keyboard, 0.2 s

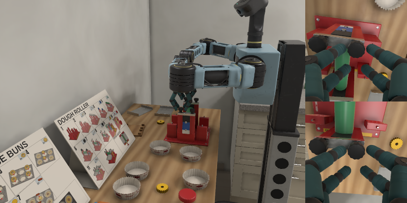R 177 430 1360, 0 100 0, -99 0 15, 29, tips 18 -22 131, 19 23 131, -19 14 129, -19 -16 129. L 131 431 1195, 0 100 0, -99 0 15, 29, tips 18 23 131, 19 -23 131, -19 -16 129, -19 16 129. Base. Camera 612, -1 32 95, 100 2 0

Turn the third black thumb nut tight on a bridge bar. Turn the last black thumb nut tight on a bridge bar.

R> a7 s2 q23 middle 0 2 1 ring 0 -3 0 L> a7 s3 q23 x1 middle 0 -2 1 ring 0 3 1
